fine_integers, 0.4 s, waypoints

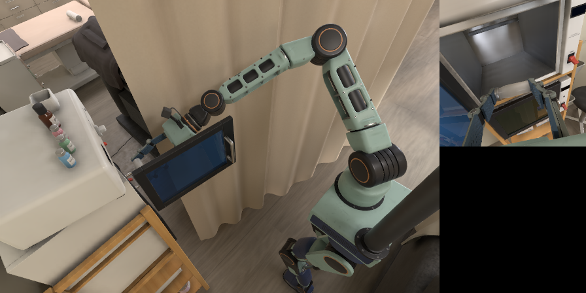R 510 461 1204, 20 91 -37, 98 -21 0, 73. Camera 12 549 1835, 48 -37 -80, -70 -71 -9
51041,46084,120384,-16705,-13415,-11261,7278

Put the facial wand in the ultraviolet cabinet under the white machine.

53057,55279,118672,-16708,-13414,-11265,6372
